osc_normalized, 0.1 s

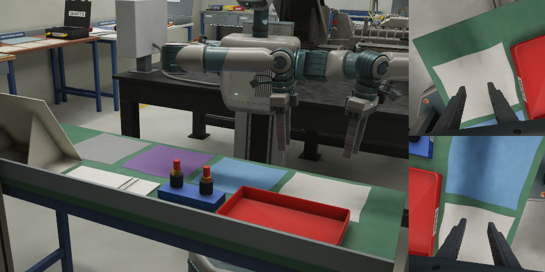R 515 193 152, 1 10 -99, -100 8 0, 45. L 530 391 159, 3 -10 -99, 94 -33 6, 45. Base. Camera 1837 370 645, -89 -30 -34, -32 95 1

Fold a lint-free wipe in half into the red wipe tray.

[-0.007, 0.022, -0.061, 0.005, 0.003, -0.015, 0.30, 0.005, 0.042, -0.044, -0.012, 0.022, 0.063, 0.29, 0.000, 0.000, 0.000]
